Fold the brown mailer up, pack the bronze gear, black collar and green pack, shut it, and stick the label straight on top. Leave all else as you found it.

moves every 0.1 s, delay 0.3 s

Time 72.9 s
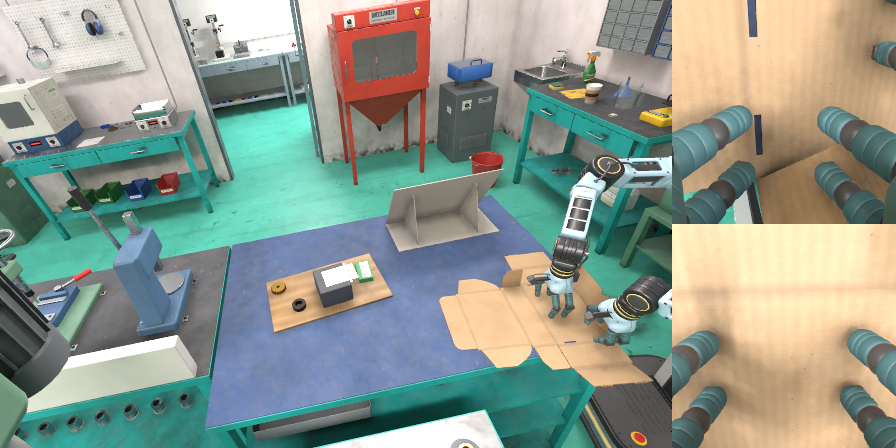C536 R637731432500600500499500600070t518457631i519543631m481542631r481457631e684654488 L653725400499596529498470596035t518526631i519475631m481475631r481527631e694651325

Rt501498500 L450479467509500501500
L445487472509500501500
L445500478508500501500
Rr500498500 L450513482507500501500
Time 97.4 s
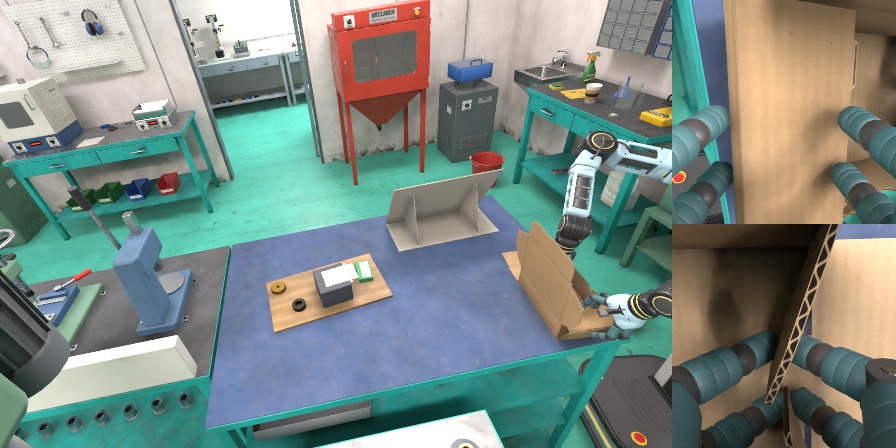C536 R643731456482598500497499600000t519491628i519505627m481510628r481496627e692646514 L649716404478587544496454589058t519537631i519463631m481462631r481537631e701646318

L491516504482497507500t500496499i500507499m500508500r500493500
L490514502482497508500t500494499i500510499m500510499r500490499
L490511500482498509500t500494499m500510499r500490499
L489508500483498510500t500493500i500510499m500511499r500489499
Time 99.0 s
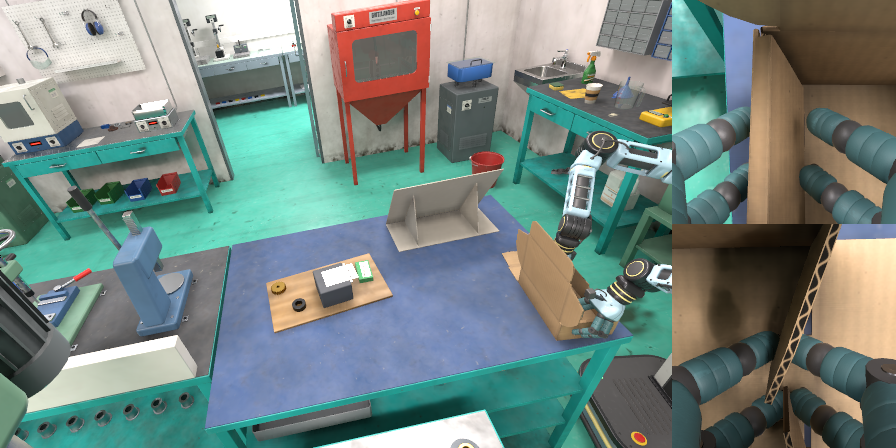C536 R643731456482598500497499600000t519491628i519505627m481510628r481496627e692646514 L641726406441581497495501600023t519519628i519480629m481480629r481516628e687639346

L501503497499500510500t500496499i500512495m500511496r500493497
L501504497499501508500t500499499i500509496m500508497r500496498
L500504497t500496498i500514494m500513495r500490496
Lt500496498i500514494m500513495r500489495
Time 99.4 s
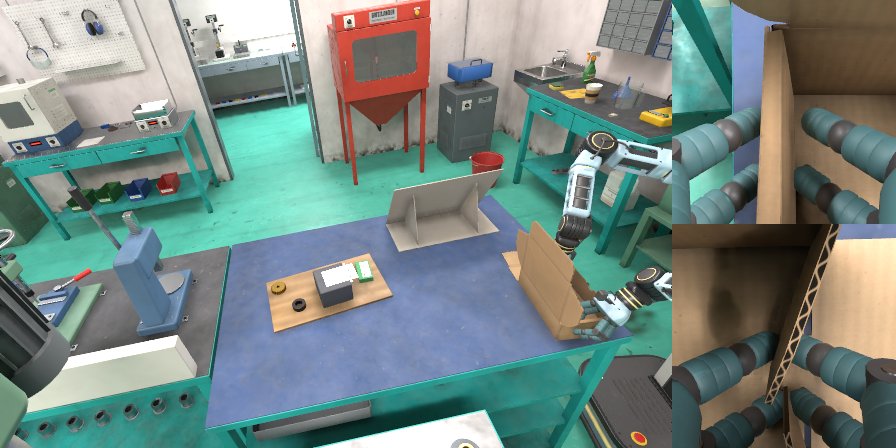C536 R643731456482598500497499600000t519491628i519505627m481510628r481496627e693646514 L641727405427569497496500600017t519517628i519484628m481484628r481512627e686643346

L500505498t500487496i500524490m500522490r500479491
Li500524489m500523490r500478490
Lt500490497i500524488m500523489r500477489
Li500525487m500524488r500477489
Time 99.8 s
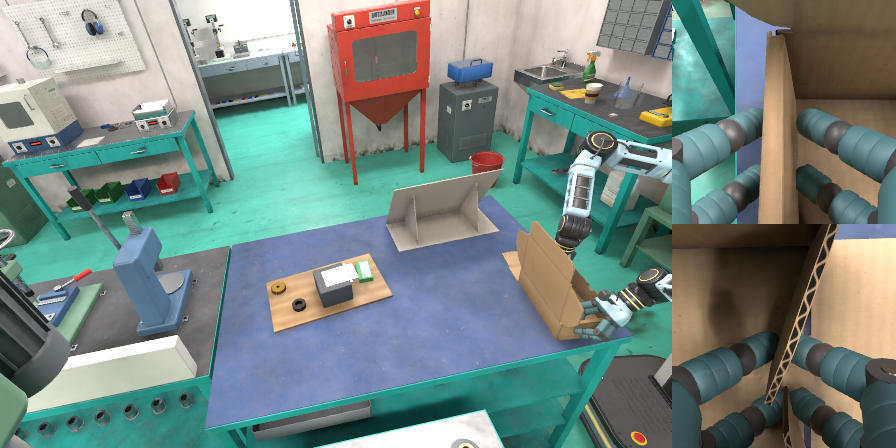C536 R643731456482598500497499600000t519491628i519505627m481509628r481496627e692646514 L641726404426567496495500600012t519513627i519485628m481486628r481513627e686643346

hold
Lr500479489
hold
Lr500482490
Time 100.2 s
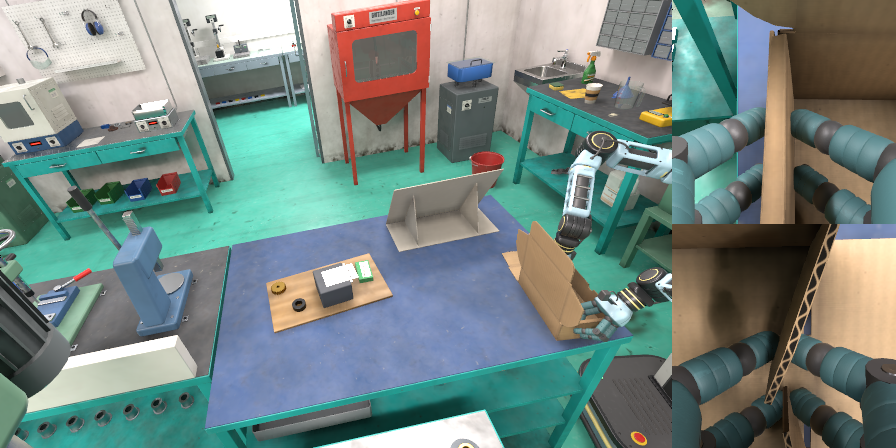C536 R643731456482598500497499600000t519491628i519505627m481509628r481496627e692646514 L641726404426567496495500600006t519509626i519487628m481487628r481511627e686643346

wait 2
L500506499500502506500t500496498i500518491m500517491r500487493
L499507499t500499500i500514494m500513494r500491496
L499509499t500501501i500511496m500510496r500493497
L498510499t500502501i500509497m500508497r500495498
L498510499500503507500t500502501i500507497m500507498r500497498
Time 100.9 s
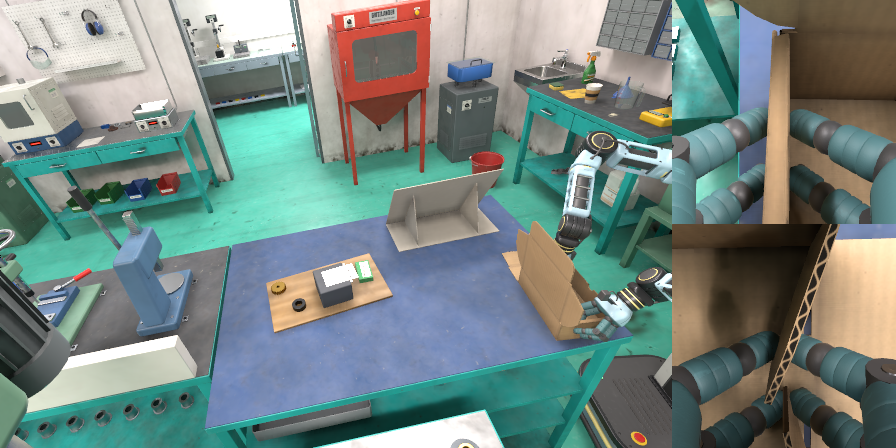C536 R643731456482598500497499600000t519491628i519505627m481509628r481496627e692646514 L641726404426567495494501600005t519509626i519488628m481488628r481509627e686643346

Lt500502501i500506498m500506498r500498499
Lt500502501m500505498r500499499
Lt500502501i500505498m500505498r500499500
Lm500505499
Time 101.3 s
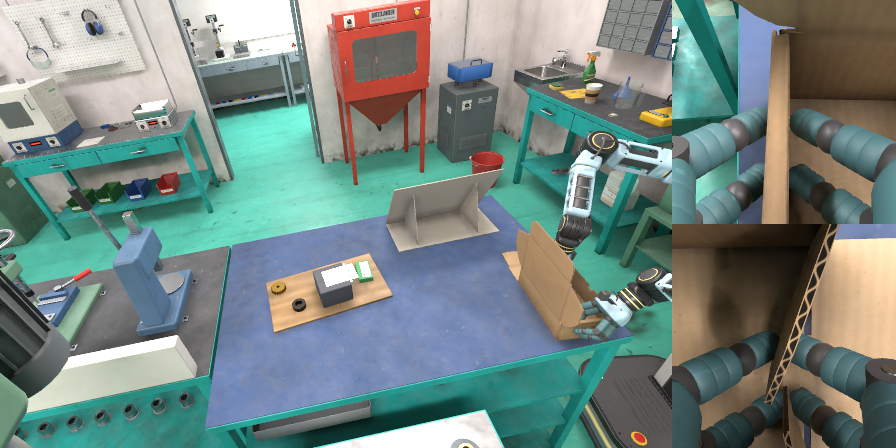C536 R643731456482598500497499600000t519491629i519505627m481509628r481496627e692646514 L641726404426567495494500600008t519511628i519487629m481487629r481509627e686644346

Lt500502500m500504499r500499500
Lt500501500i500505498r500499500
Lr500500499
R499501500500500500500 L499501500500500500500r500500499
Lr500500499
Lr500500501
hold
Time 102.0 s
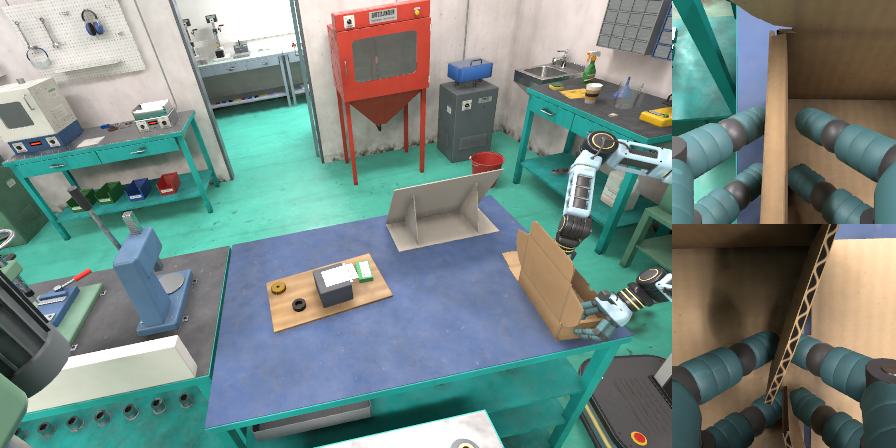C536 R643731456482598500497499600000t519491629i519505627m481509628r481496627e692646514 L641726404426567496495500600012t519514628i519486629m481486629r481510627e686644346

Li500504499r500499500
hold
hold
hold
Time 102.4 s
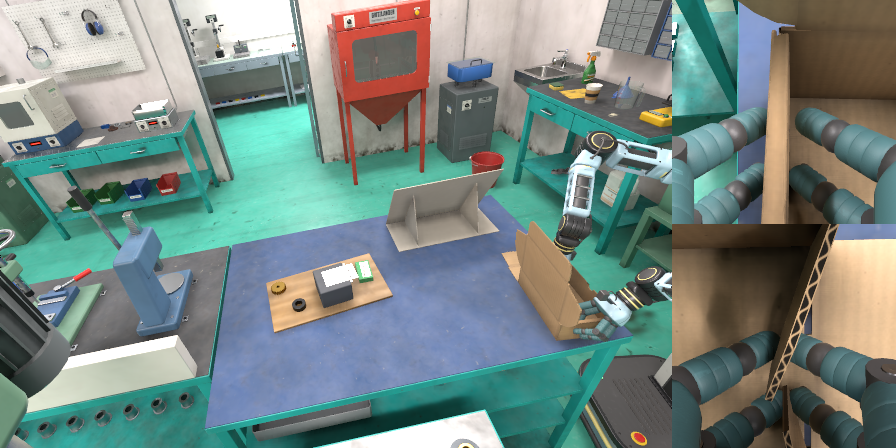C536 R643730456482598500497499600000t519491628i519506628m481509629r481495627e693646514 L641726404427568495494500600011t519514628i519486629m481486629r481511628e686643346

Rt500508496m500482491
Ri500488494m500483491r500511494
R500507500t499506498i500491496m500486493r500508496 L498505500500501504500
R500513501500501499500t499504498i500493497m500488494r500506497 L497510499500503508500
R500515501t499503499i500494498m500489495r500505498 L497511499500503509500m500504499
Ri500495498m500491497r500504499
R500514500i500496498m500493498
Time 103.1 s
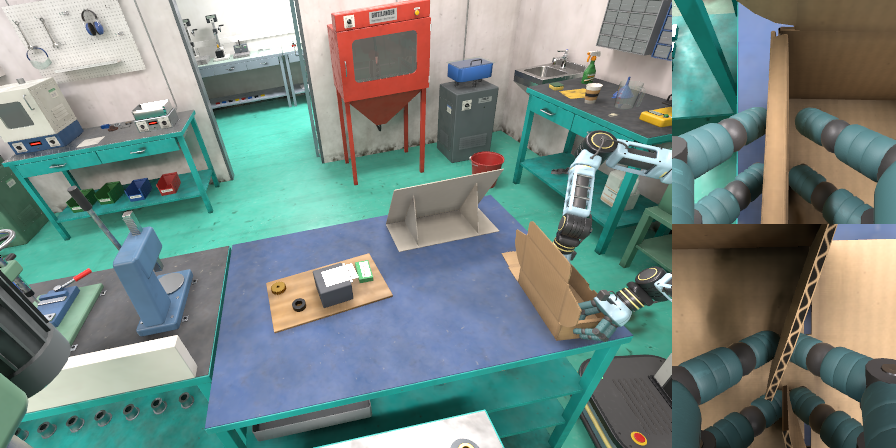C536 R643730456481598500497499600000t519491628i519506628m481509629r481495627e693646514 L641726404426567496494500600012t519514628i519486629m481486629r481510628e686643346

Rt500503499r500504499 Lm500505498
Ri500496499 L497512498
R501514500499501499500m500494499
Ri500497499
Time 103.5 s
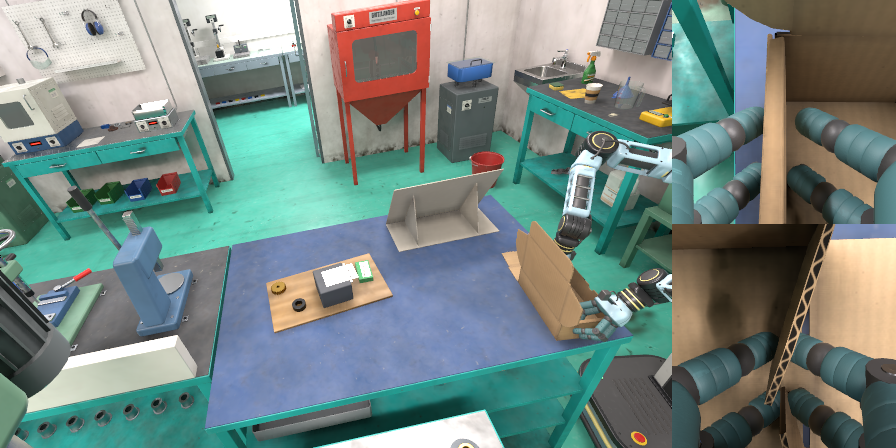C536 R643731457482598500497499600000t518491629i519506628m481509628r481494627e692646514 L641726404425566497496500600013t519514628i519485629m481485629r481510627e686644346

Rr500503499
hold
Rt500502500r500503500
hold
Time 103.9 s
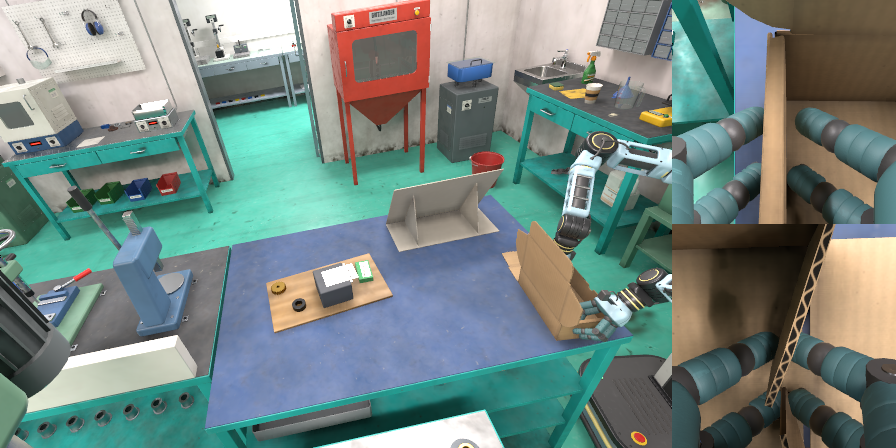C536 R643731457482598500498500600000t518491629i519507628m481509627r481494627e692646514 L641726404425566497496500600013t519514628i519485629m481485629r481510627e686644346

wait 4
L499508498
L500506498499502506500t500495499i500514495m500513495r500492497
L500505498t500488495i500524488m500523489r500483491
Lt500487494i500526486m500525487r500481489
Lt500491495m500524487
L501505499500502506500t500493496
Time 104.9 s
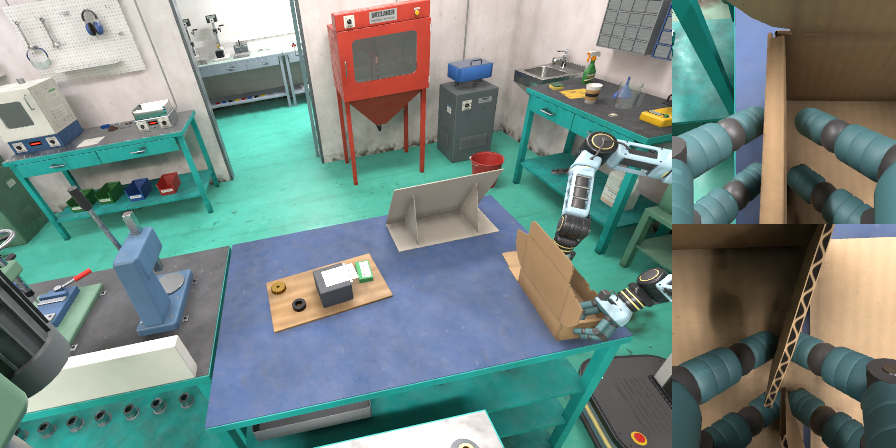C536 R643731457483599500498500600000t519490629i519506628m481509627r481494627e692646514 L641726404425566497496500600011t519513628i519485629m481485629r481509627e686644345

hold
hold
hold
L499507499t500496498i500521489m500520490r500487493
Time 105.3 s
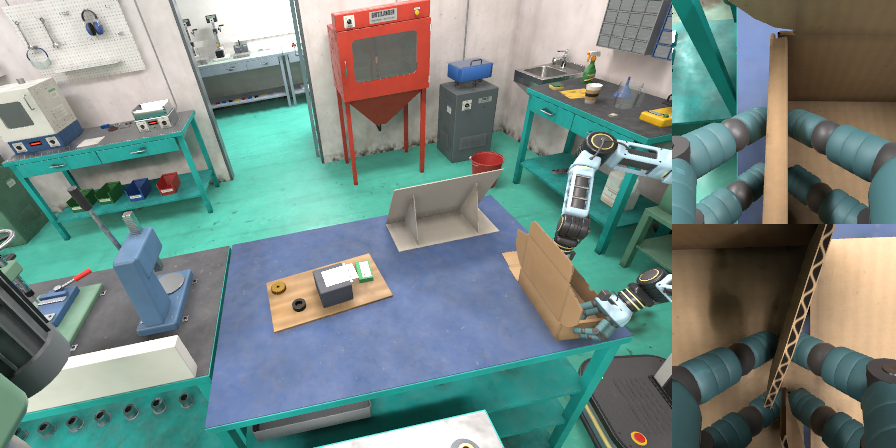C536 R643731457483599500498500600000t519490629i519506628m481509627r481494627e692646514 L641726404425566496495500600004t519507626i519487629m481487629r481507626e686644346

L498509499500502506500t500500499i500514494m500513494r500493497
L497511499500502507500t500503501i500510496m500509496r500497499
L497513499t500505502i500506498m500505498r500501500
L497513499t500505503i500504499m500503499r500502501
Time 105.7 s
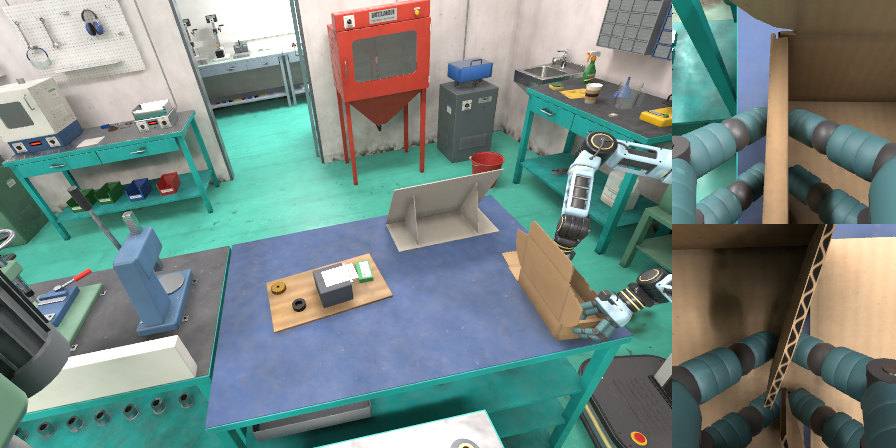C536 R643731457483599500498500600000t519490629i519506628m481509627r481494627e692646514 L641726404425566496495500600004t518508626i519487629m481487629r481507627e686644345

Lt500505502i500502499m500501499r500504501
Lt500504502i500501500m500501500r500505502
Lt500503501i500501500m500500501r500505502
L497511497499502507500t500503500i500501499r500504501
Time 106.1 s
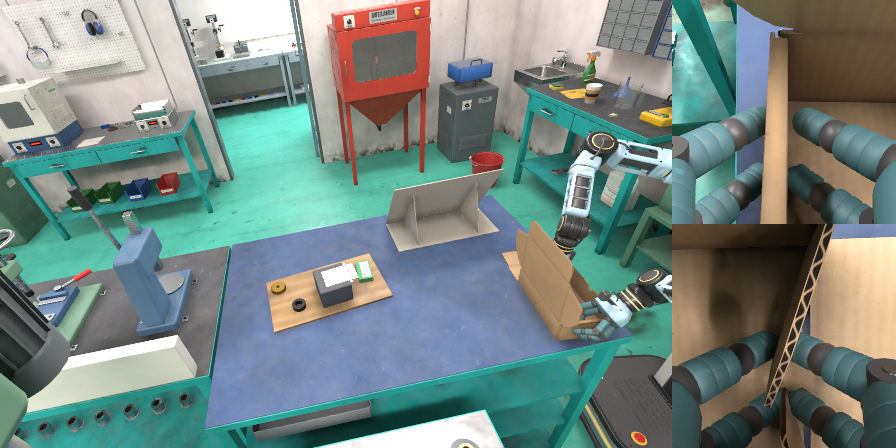C536 R643731457483598500498500600000t519490629i519506628m481509627r481494627e692646514 L640727404424565496495500600011t518513629i519486629m481486629r481509627e686645346

L497511497t500502500i500501499m500501500r500503501
Lm500500499
R498501499500500500500 L498501499500500500500i500501500
Lr500501500
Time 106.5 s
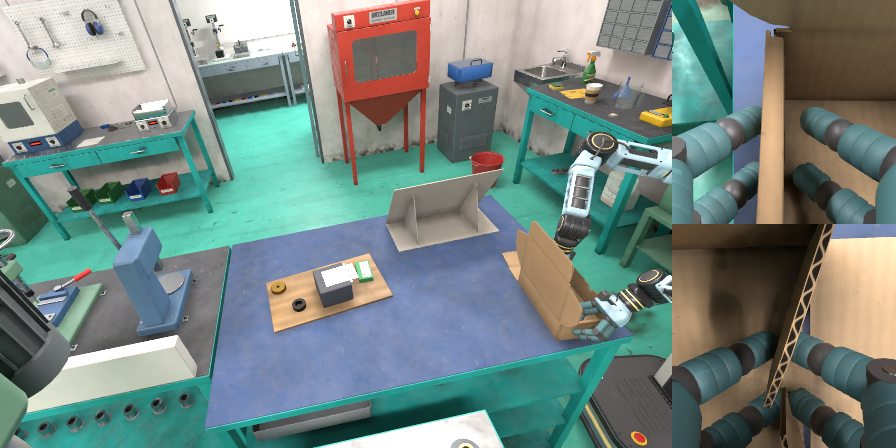C536 R643731457483598500498500600000t519490629i519506628m481509627r481494627e692647514 L640727405425566497496500600017t518517630i519483630m481483630r481514629e686645346

Lt500499500i500503500m500503500r500499500
R499502500r500504499
L501501500
Rr500504498 Lt500499500i500504499r500499500
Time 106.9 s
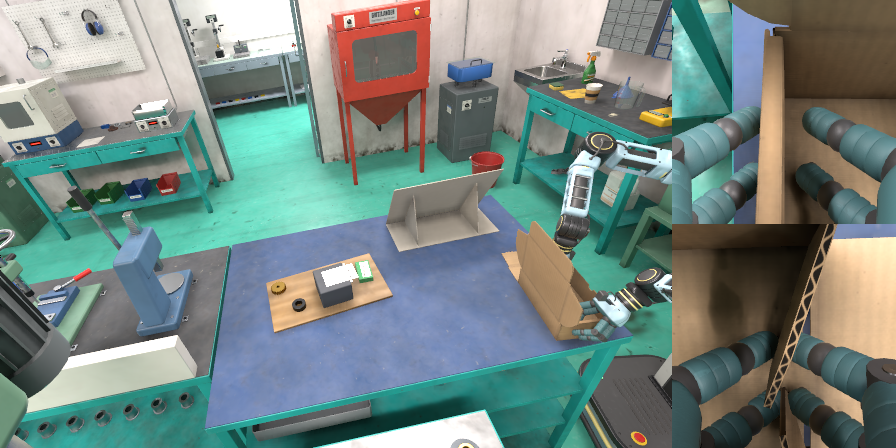C536 R643731457484599500498500600000t519490630i519507628m481509628r481494628e692646514 L640727405427568497496500600019t518517630i519483630m481483629r481515629e686644345

hold
hold
Li500503499
R501505500t500501499i500499500m500496499r500503499 L501504499500500502500
R502510500i500500501m500497499r500501499 L501509497500501505500
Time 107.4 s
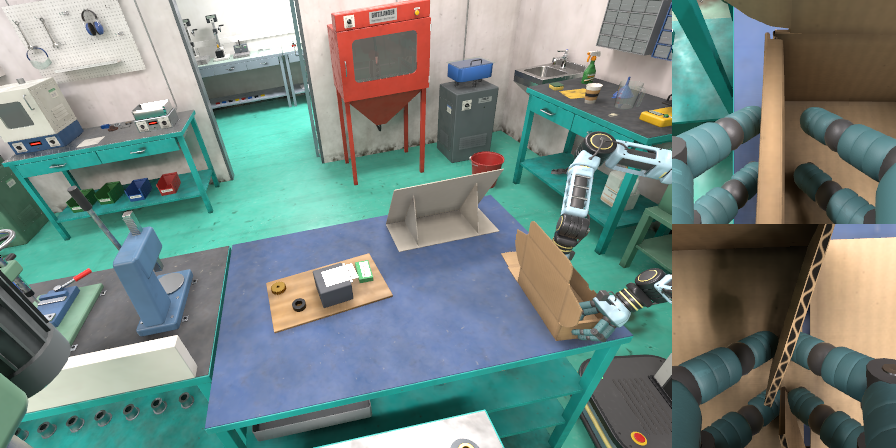C536 R643731457483599500498500600000t519490630i519507628m481509628r481493628e693646514 L640727404425566497496500600017t518516630i519483630m481483630r481514629e686644345

R504514500500500501500t500499500i500501501m500498500r500501500 L501512497499501507500
Rm500499500r500500501 L501512497499501507500
Rm500500501r500499501
R503514500i500501500
Rr500498502
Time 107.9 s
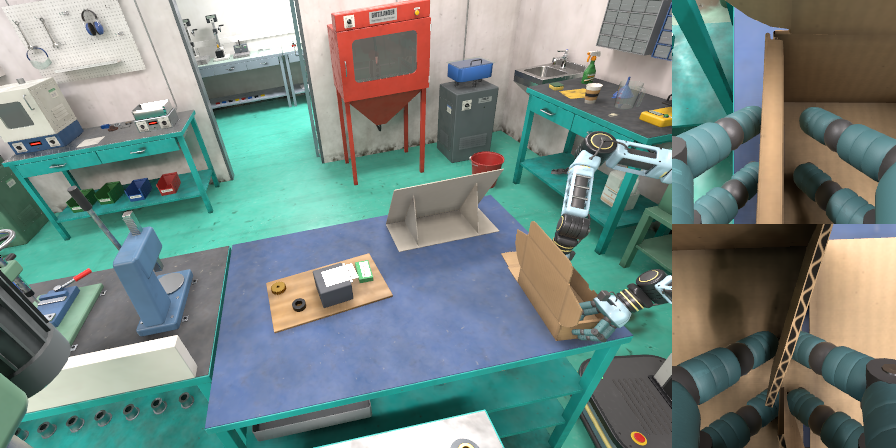C536 R643731457482598500498500600002t519489629i519508629m481509628r481493628e692646514 L640727404424565497496500600017t518516630i519483630m481483630r481514629e686645345

Rm500500502
hold
hold
hold
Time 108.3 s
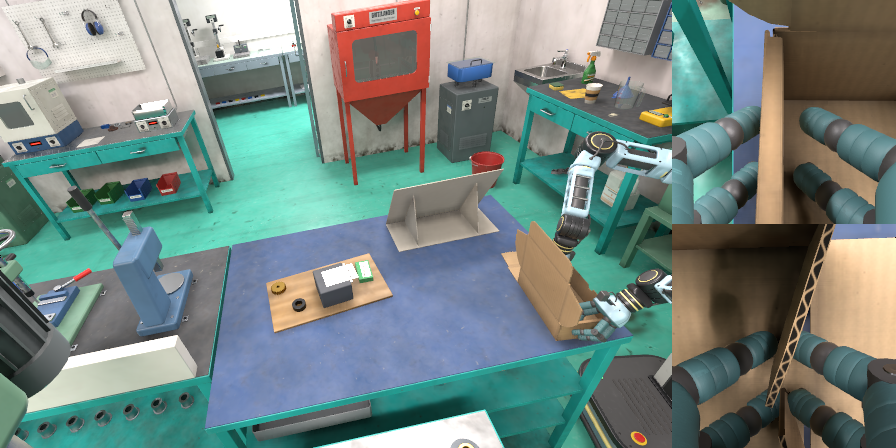C536 R643731457482598500498500600004t519489630i519509629m481509627r481493627e692646514 L640727404425566497496499600017t518516630i519483630m481483630r481514629e686645345

hold
Rm500501502
hold
Ri500501500
Rr500497502
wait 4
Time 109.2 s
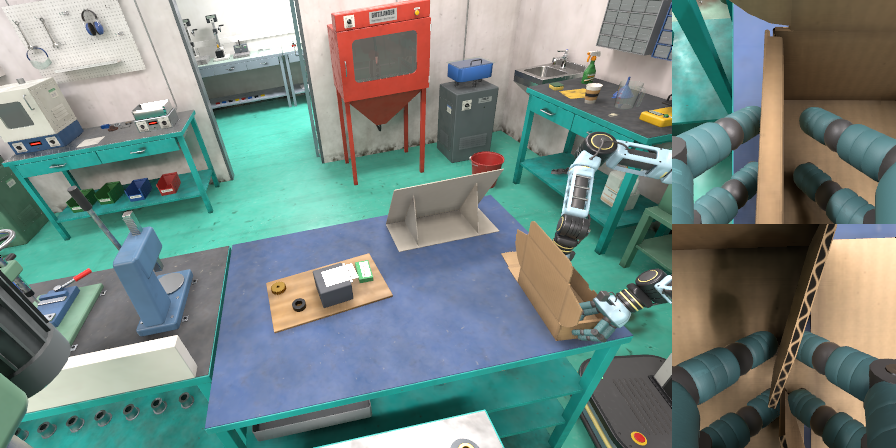C536 R643731457482598500498500600005t519489630i519510629m481509627r481493627e692647514 L640727404425566497496499600017t518516630i519483630m481483630r481514629e686645345

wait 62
R502507500t500499500 L500510496t500498500i500506498m500505498r500497499
R501498501499500500500t500496501i500504501m500505503r500493503 L500509496499500507500t500492497i500516494m500515494r500488495
R504481508494500499500t500488502i500513502m500514504r500485504 Lt500485494i500526488m500525488r500478489
R509462515489499497500t500487502i500515502m500516504r500482504 Lt500485493i500528485m500527486r500478488
R513447521484498495500t500490501i500512501m500514502 L501508496
R515445525482497493500t500495500m500507501 Li500523487
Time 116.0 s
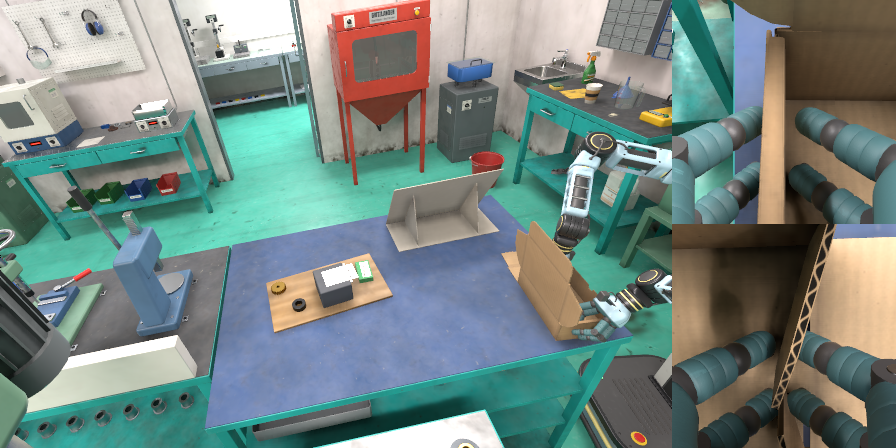C536 R643731457483599499497500600009t519487630i519512630m481510628r481491628e692647514 L640727404425566497495500600009t518511628i519486630m481486629r481508627e686645345

R507457536482497492500m500503500r500497500
R499473549482497491500
R495490559482497491500e533518534
R496501565482498492500e530519528
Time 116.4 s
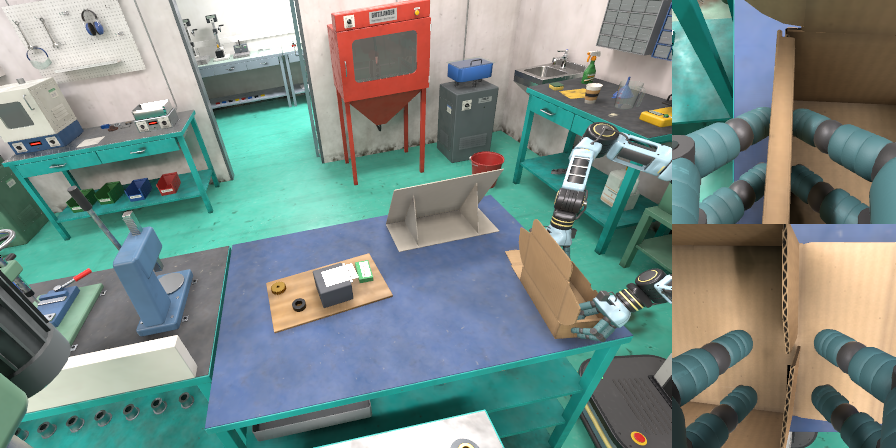C536 R647714463488597482496518598034t519475631i519525631m481525631r481475631e702644527 L640727404425566497495500600004t518509627i519489629m481488629r481508627e686645345

R499507565483498493500
R501514562485498493500
R501529547489498495500
R500545529
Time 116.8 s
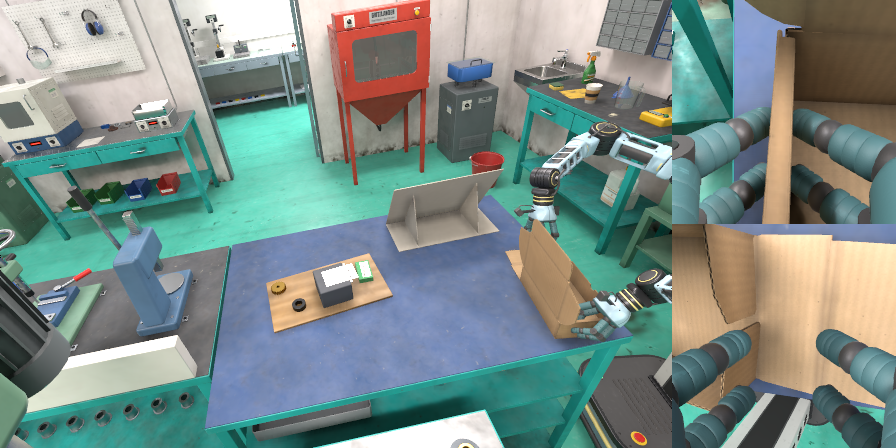C536 R647710483497592461495539592035t519475631i519526631m481525631r481475631e714649539 L640727404425566497496500600004t518509627i519489629m481488629r481508627e686644345

R500552512
R501547501
R501530496
R501514493
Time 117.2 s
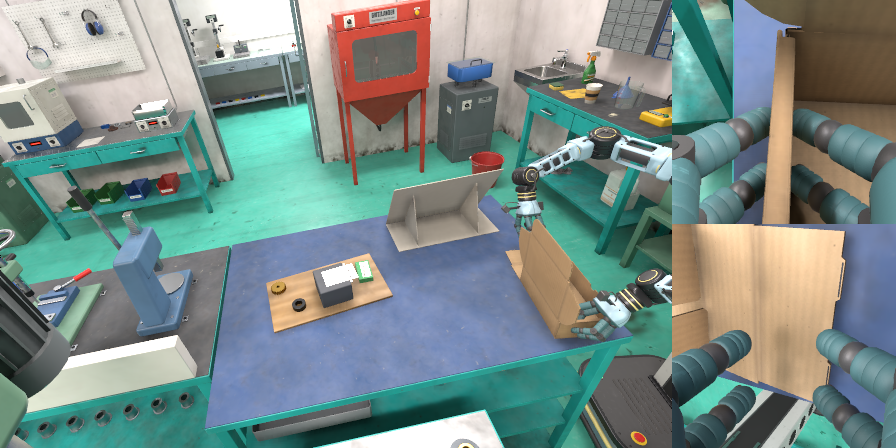C536 R647720498502586449496551586035t519475631i519526631m481525631r481475631e719656543 L640727404425566497496500600004t518509627i519489629m481489629r481508627e686645345

R501504491
R501503488 L500509496
R501503486i500503501m500503501
R502503485
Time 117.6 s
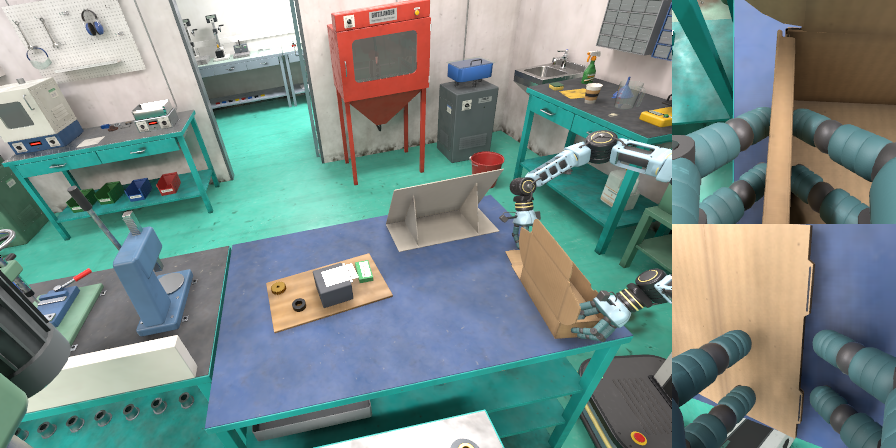C536 R648729498502586450496550586033t519475631i519524630m481523630r481475631e718659542 L640727404425566497496500600004t518509627i519489629m481488629r481508627e686645345

R502503487m500504501
R502503489i500503502
R501502491m500503502
R501501491
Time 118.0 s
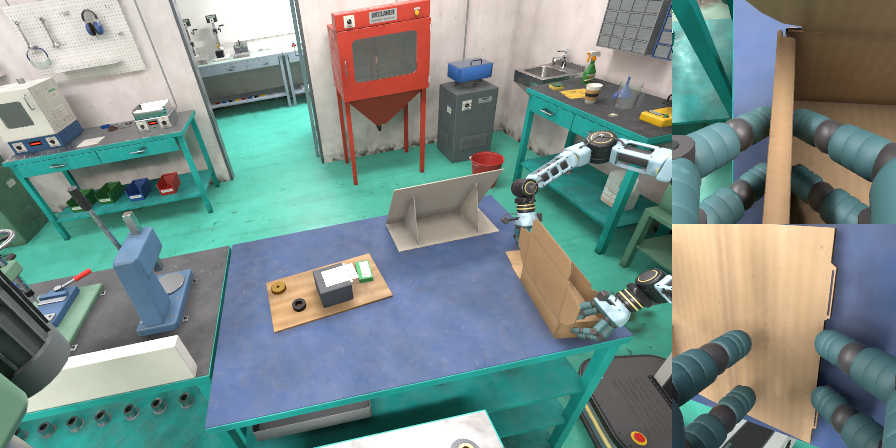C536 R648729495502587451496550587034t519475631i519525630m481524630r481475631e717659542 L640727405425566497496500600004t518509627i519489629m481488629r481508627e686645345

R501498492i500500501
R501495492i500498501m500499501e501497500
R501490492i500497500e501494500
R501485492i500496500m500495500
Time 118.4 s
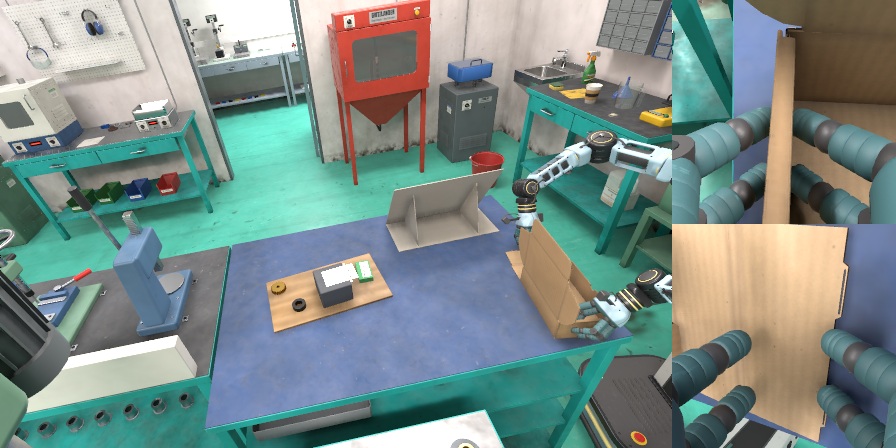C536 R648728494501587451496549587038t519475631i519529632m481529631r481475631e717659542 L640727405425566497496500600004t518509627i519489629m481488629r481508627e686645345

R502481490499500500500i500493499m500492499
R502480488i500491499m500490499
R502480485i500489498m500488498
R502482482i500487498m500486498
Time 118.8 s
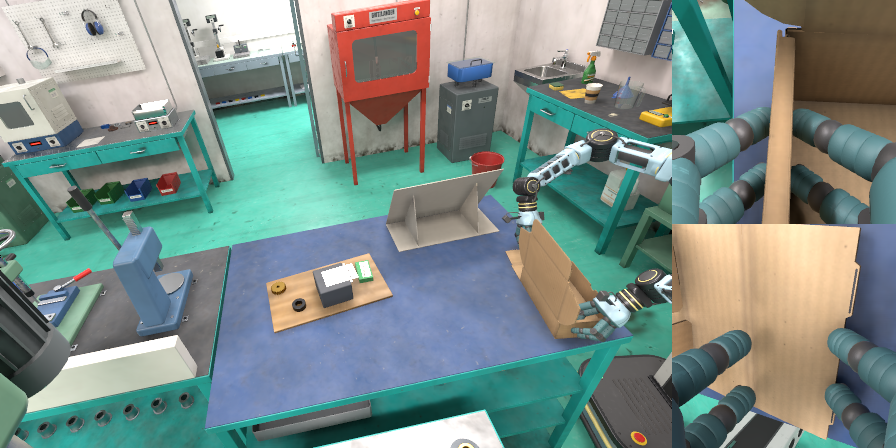C536 R648725493502587451496549587042t519475631i519532633m481533633r481475631e717657542 L640727404425566497496500600004t518509627i519489629m481488629r481508627e686645345

R502484479i500486497m500484497
R503487477i500485497m500482496
R503489477i500498499m500477496
R503492477i500504500m500473495
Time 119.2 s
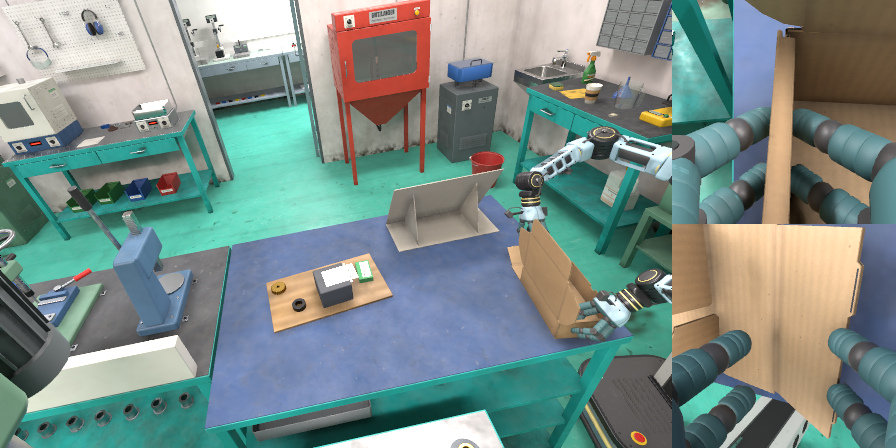C536 R648719490501587451496549587038t519475631i519529632m481536633r481475631e717655542 L640727405425566497496500600004t518509627i519489629m481488629r481508627e686645345

R503496480m500469495
R502500486i500504501m500467494
R501504502m500469494
R500506522
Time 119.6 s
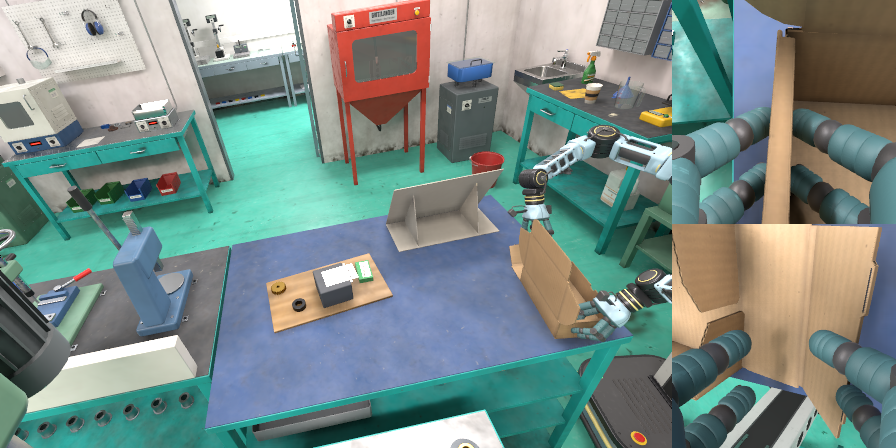C536 R648714486502588452495548588032t519475631i519523630m481538631r481475631e716654541 L640727404425566497496500600004t518509627i519489629m481488629r481508627e686645345

R498514536i500504502m500507503
R498523538m500516505
R498531531i500501500m500517505
R499535520m500511503
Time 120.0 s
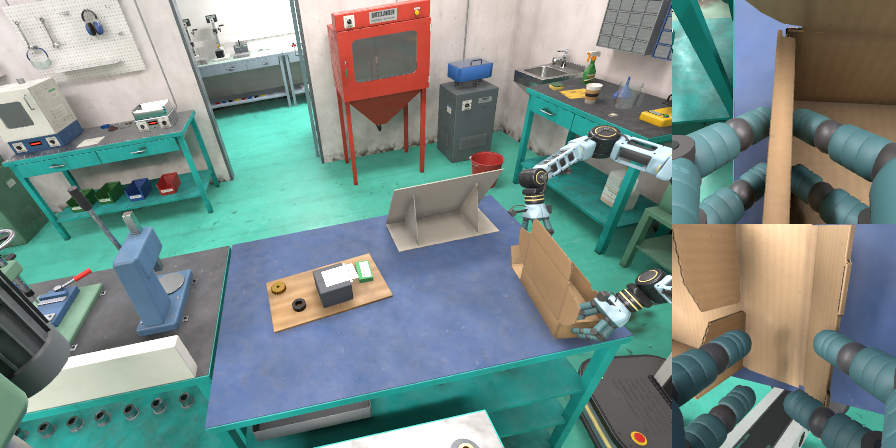C536 R648715488502587451495549587034t519475631i519525631m481507625r481475631e717654541 L640727404425566497496500600004t518509627i519489629m481488629r481508627e686645345

R499531509m500506501e497507498
R500523500e495503497
R501513492
R501505486t500505500i500495500m500496500r500505500
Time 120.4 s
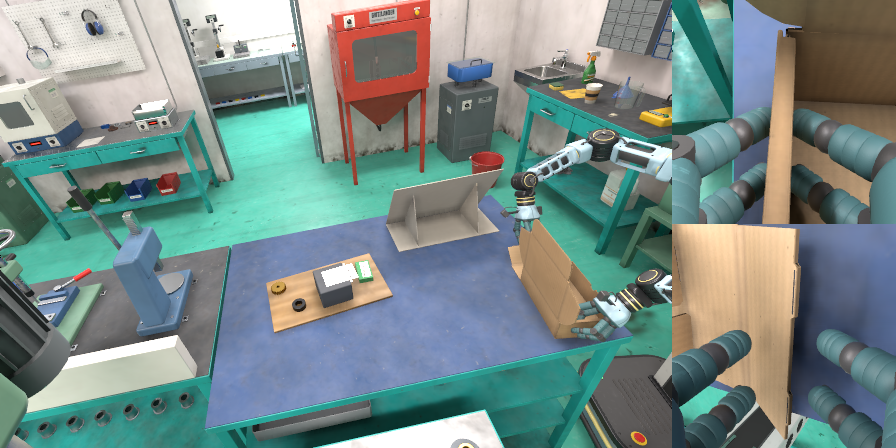C536 R648725498502586449496551586035t519475631i519526631m481523631r481475631e719658543 L640727404425566497496500600004t518509627i519489629m481488629r481508627e686645345

R502502479t500506498i500493498m500492498r500508498
R502501473t500512496i500483495m500483495r500517495
R502499476497500500500t500517494i500475490m500474490r500526490
R502497482494500500500t500518493i500473488m500473487r500527487
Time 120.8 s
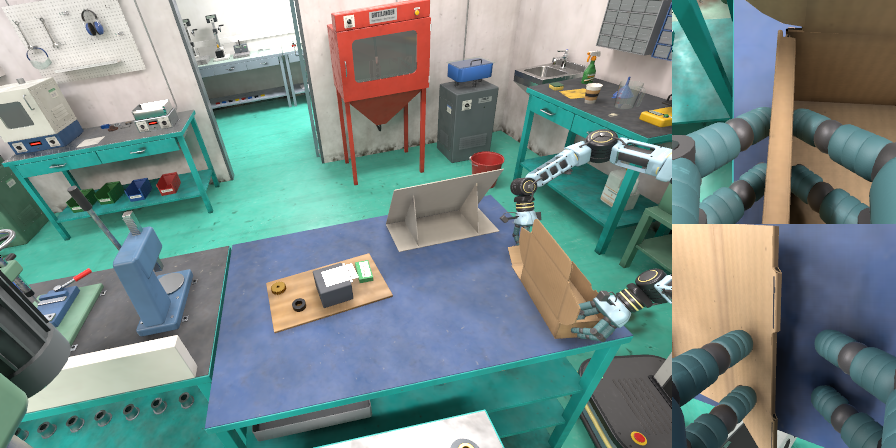C536 R648729496502587450496550586031t519477631i519524631m481523631r481476631e717659542 L640727404425566497496500600004t518509627i519489629m481488629r481508627e686644345

R501496489493500500500t500497503i500508504m500508504r500493504
R501497492493500499500t500493504i500505504m500506504r500496503
R501498493495500499500t500500501i500494499m500494499r500507498
R500498495t500514494i500478489m500478489r500522489
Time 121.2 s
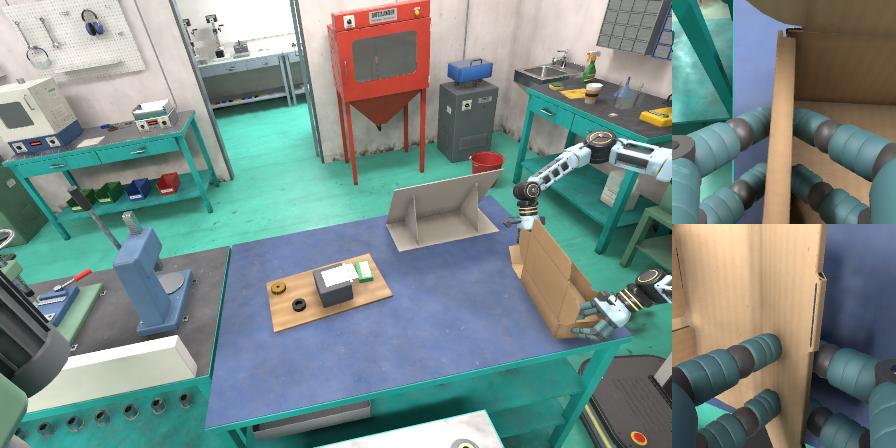C536 R648729489502585447496553585000t519492626i519508626m481506626r481492626e716659541 L640727404425566497496500600004t518509627i519489629m481488629r481508627e686644345

R501496496500500500500t500517492i500474486m500474486r500525486
R501495496502500501500i500479488m500479488
Rt500510495
hold
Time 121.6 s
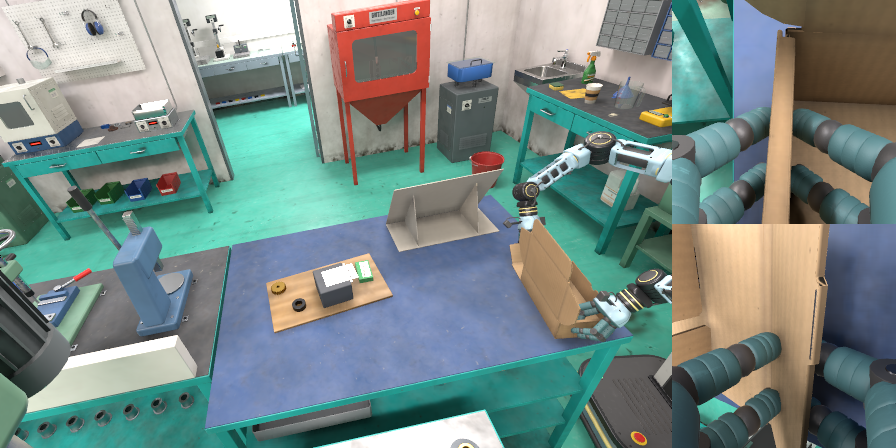C536 R648728487502582442497558581000t519493627i519507628m481506627r481492628e716660541 L640727404425566497496499600004t518509627i519489629m481488629r481508627e686644345

Rm500481488
R500500499500500500500 L500500499500500500500
hold
hold
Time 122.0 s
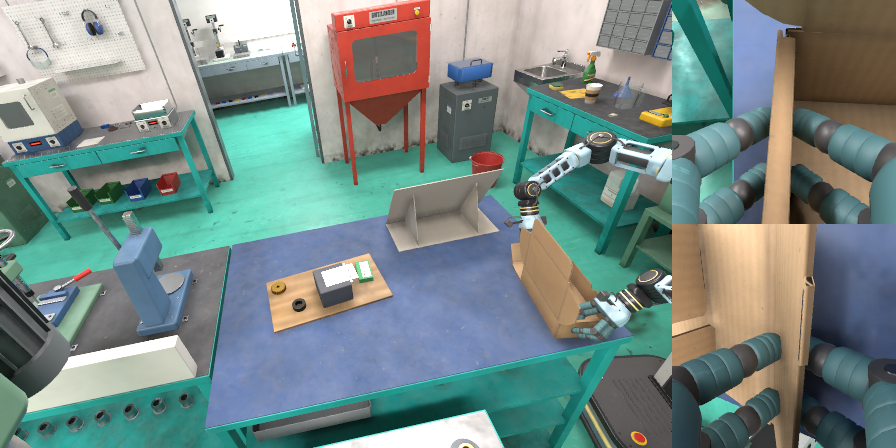C536 R648727487502583444496556582000t519493627i519507627m481505627r481492628e716659541 L640727404425566497496499600004t518509627i519489629m481488629r481508627e686644345

hold
hold
R502497498501500501500 L501504497500500505500
R502494497503499501500 L501508495499500507500
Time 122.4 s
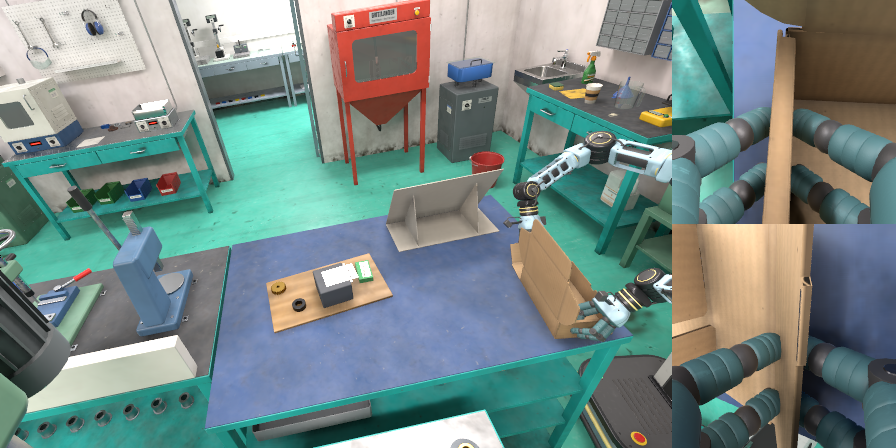C536 R648727487502582444497557582000t519493627i519506627m481505627r481492628e716659541 L640727404426568497496500600004t518509627i519489629m481488629r481508627e686644345

R503485492509499501500 L501508495499500507500
R502476485515499501500
R502469477522500501500
R502466470525500502500
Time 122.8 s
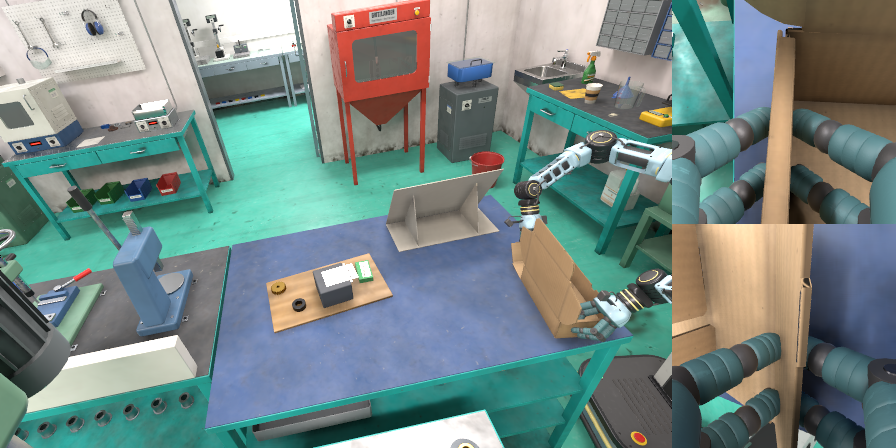C536 R648726487502583445496555583000t519493627i519506627m481505627r481492628e717659542 L640727404424565497496500600004t518509627i519489629m481489629r481508627e686644345

R503468464527500503500
R504472460528500503500
R505478456528499503500m500483490r500524486e466466455
R505483454527499502500e466467447
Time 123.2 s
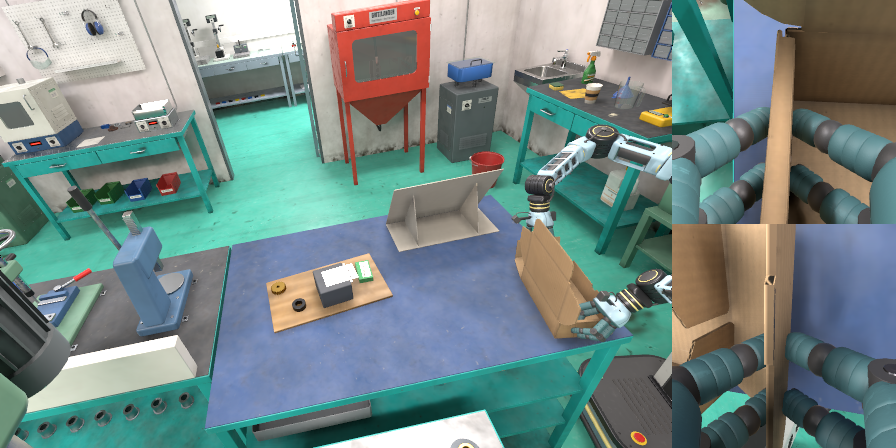C536 R648716481501594466496534594000t519493627i519506627m481505627r481491628e713652539 L640727404425566497496500600004t518509627i519489629m481489629r481508627e686644345

R505489456524499502500
R505495460521499502500
R504499468516499502500t500510495i500481489m500484491r500525485
R504501476511499501500
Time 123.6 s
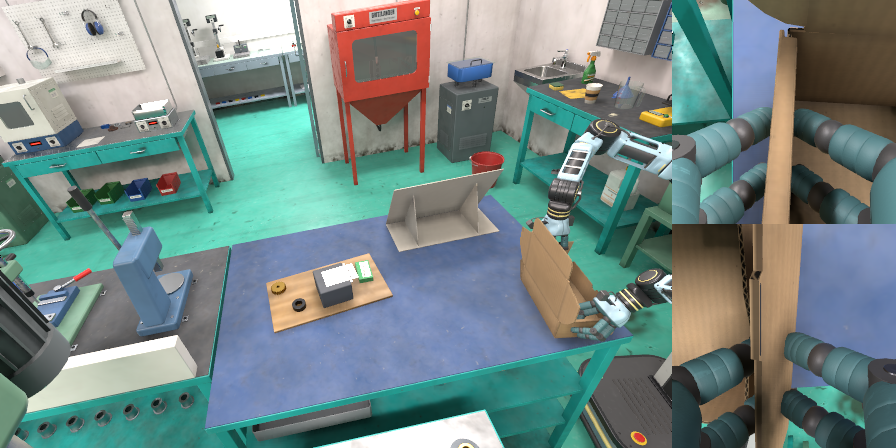C536 R649709468500600497496503600000t519493628i519506627m481504626r481491628e702641526 L640727405425566497496500600004t518510627i519490629m481489629r481508627e686644345

R503501485
hold
Rm500485492r500526483
R503500496500499500500
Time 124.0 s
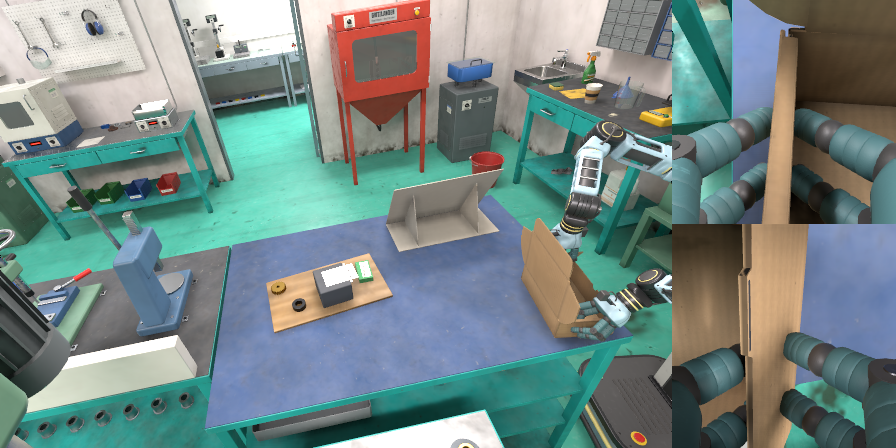C536 R649709459499599516496484599000t519492628i519506627m481504626r481491629e694636511 L640727405425566497496500600004t518510627i519490629m481489629r481508627e686645345

hold
hold
R510499499494503500500t500506497i500490495m500492496r500514492 L501508495499501506500i500523486m500523486r500479488
R516496503488506500500t499500500i500501500m500499500r500499500 L501508496499503506500
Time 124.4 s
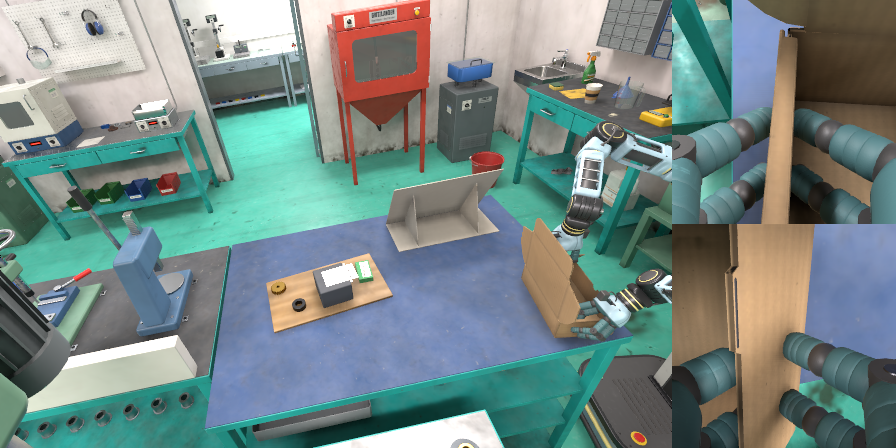C536 R649709458499599517497483599000t519492628i519506627m481504626r481491629e693636509 L640727405425566497496500600004t518510627i519490629m481489629r481508627e686644345

R516489507485505502500t500498500i500502500m500502500r500498500 L501508496499505506500
R511481512485503505500t500496500i500504500m500504500r500496500 L501508496499505506500
R505473525483501508500t500489501i500512502m500514503r500490501 L500507496
R501470541481501510500t500473502i500528503m500532504r500475502
